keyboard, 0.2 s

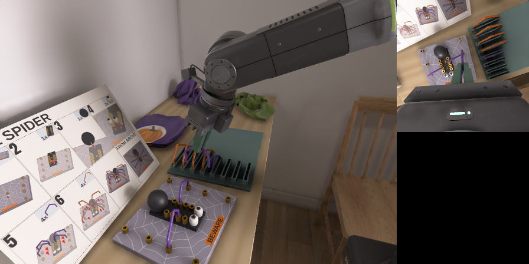R -6 288 456, -29 94 17, 61 4 80, 5. Base. Camera 459, -1 48 88, 100 2 0

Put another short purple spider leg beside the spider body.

> a18 f1 s22 i4 q18 l2 x5
